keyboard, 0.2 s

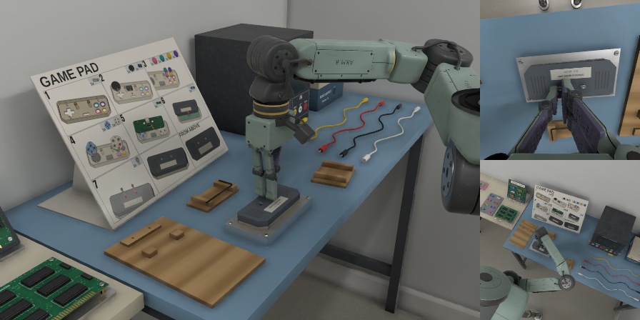R 56 435 848, 0 100 0, -62 0 -79, 5. Base. Camera 487, 0 41 91, 100 0 0

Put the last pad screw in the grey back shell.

> d2 w1 e26 x5
